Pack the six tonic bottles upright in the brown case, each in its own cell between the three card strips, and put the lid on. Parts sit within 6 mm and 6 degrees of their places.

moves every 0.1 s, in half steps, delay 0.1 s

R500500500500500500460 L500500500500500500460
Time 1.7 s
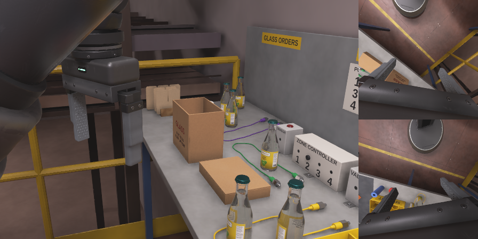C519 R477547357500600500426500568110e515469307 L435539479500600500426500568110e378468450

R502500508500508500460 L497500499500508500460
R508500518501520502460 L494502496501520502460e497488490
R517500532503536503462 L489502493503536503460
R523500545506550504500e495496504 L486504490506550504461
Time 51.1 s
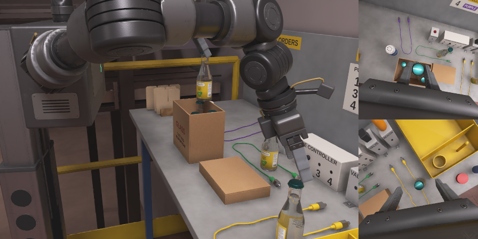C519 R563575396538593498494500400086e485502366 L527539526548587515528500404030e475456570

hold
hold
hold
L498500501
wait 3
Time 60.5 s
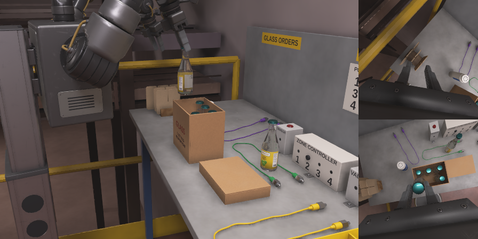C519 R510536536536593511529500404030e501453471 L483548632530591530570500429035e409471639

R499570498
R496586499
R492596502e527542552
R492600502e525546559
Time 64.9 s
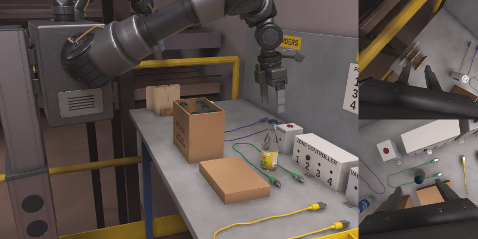C519 R575574490515599504521501402086e535489436 L483548632530591530570500429035e409471639

R500506500
hold
hold
hold
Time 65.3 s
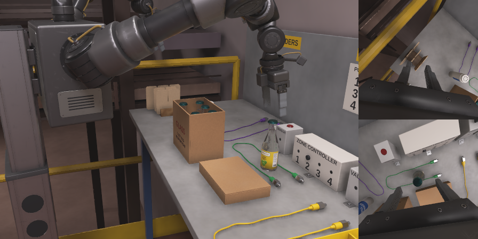C519 R577576489515599504520500402086e535490436 L483548632530591530570500429035e409471639

hold
R499514503
R499532504
R501546504
R501548504e517540501
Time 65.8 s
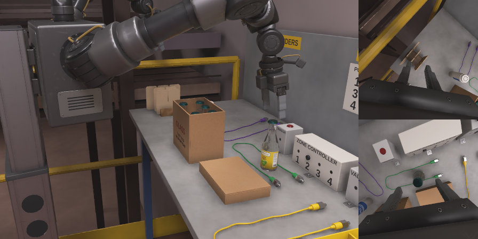C519 R577579489515599503520500402086e536492436 L482548632530591530570500429035e409471639

R501538502e515536499
R500524500e510524499
R500510500
hold
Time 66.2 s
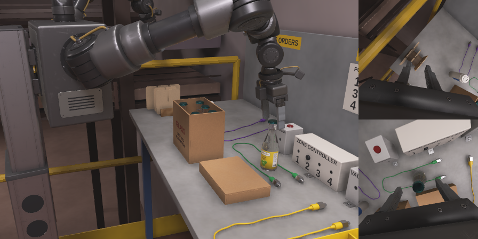C519 R577586490515599503520500402086e539498436 L483548632530591530570500429035e409471639

hold
R500500500500500500460
R500500500500500500460
R499500498500500500460
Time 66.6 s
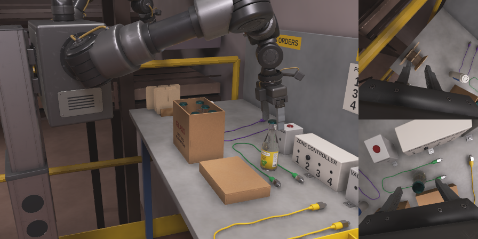C519 R577587490515599504520500402086e539499436 L483548632530591530570500429035e409471639

R499498498500500500460
R500498500500500500460
R500500500500500500460
R500500500500500500470
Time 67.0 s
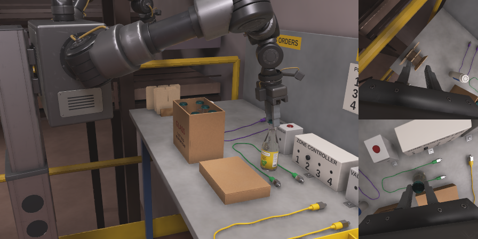C519 R577587489515599503520500402030e539499436 L483548632530591530570500429035e409471639

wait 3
R500484500 L504512507497504503491
R498464501 L510526518496510508500
R499438503 L514542529492518513500
R495418504 L516554537491522518500
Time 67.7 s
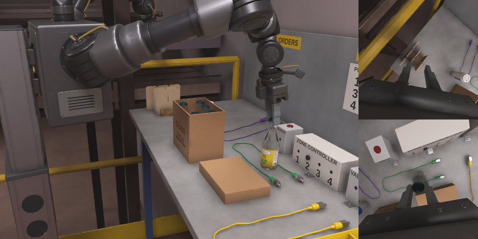C519 R577585489515599503520500402030e538497436 L483549633529591528569500428033e410473641

R490402508499502498500 L521568544488526521500
R484394509e470436510 L524578549487530523500
R475392514500502500500e459422515 L524584549485532524500e551560521
R466394517500504500500e455424517 L521586546485532524500e559560514
